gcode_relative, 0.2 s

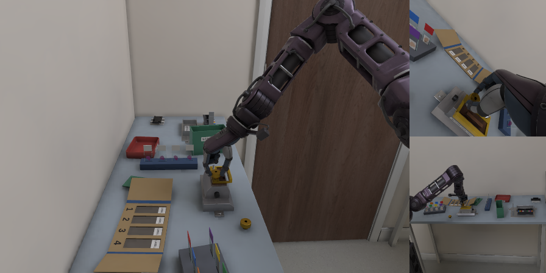R 427 -349 94, 0 0 -100, 100 7 0, 8, tips 19 25 104, 15 55 105, 5 36 59, -8 34 52, -18 33 48. Base. Camera 510 280 476, -7 -91 -41, -100 7 3

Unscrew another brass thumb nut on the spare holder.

G91 G1 X-0.3 Y0.5 Z0.3 A-0.1 B-0.1 C4.1 S0.0
M100 (thumb) -1.8 -0.1 0.2
M100 (index) -0.1 -1.4 -0.1
M100 (middle) 0.0 0.0 -1.4
M100 (ring) 0.0 0.0 -1.4
M100 (little) 0.4 0.0 -1.2
